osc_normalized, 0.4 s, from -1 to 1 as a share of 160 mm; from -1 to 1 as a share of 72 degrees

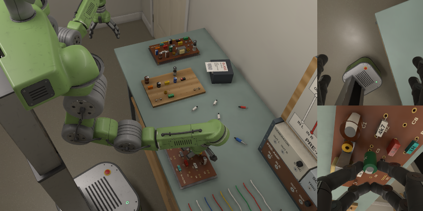R 404 -338 82, -4 39 -92, -100 -9 0, 16, tips 19 -16 146, 18 17 146, -18 7 143, -18 -7 143. L 441 447 191, 0 0 -100, 80 -60 0, 126, tips 18 74 147, 18 -74 147, -18 -74 147, -18 74 147. Base. Camera -60 -759 1124, 37 52 -77, 81 -59 -1

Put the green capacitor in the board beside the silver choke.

[-0.005, -0.006, -0.113, -0.002, -0.002, -0.010, 0.97, 0.000, 0.000, 0.000, 0.000, 0.000, 0.000, 0.000, 0.000, 0.000, 0.000, 0.000, 0.000, 0.000, 0.000, 0.000, 0.000, 0.000, 0.000, -1.00, 0.000, 0.000, 0.000, 0.000, 0.000, 0.000, 0.000, 0.000, 0.000, 0.000, 0.000, 0.000, 0.000, 0.000, 0.000]
